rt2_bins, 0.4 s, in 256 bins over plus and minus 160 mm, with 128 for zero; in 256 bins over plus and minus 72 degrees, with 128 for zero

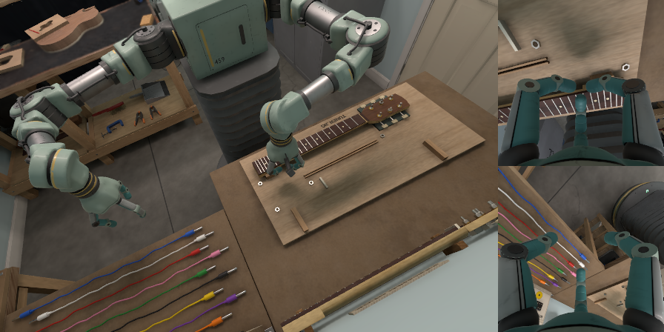R 420 -484 164, 0 0 -100, -36 93 0, 80, tips 0 -48 147, 42 24 147, -42 24 147. L 462 -9 70, 0 0 -100, 28 -96 0, 18, tips 0 17 132, 15 -9 133, -14 -9 132. Base. Camera 825 -177 739, -53 9 -84, 41 90 -16

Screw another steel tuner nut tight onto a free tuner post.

0 128 128 128 128 128 128 112 128 128 128 128 128 128 128 128 128 123 76 120 128 128 163 222 128 128 128 128 128 128 128 128 128 128 128 128
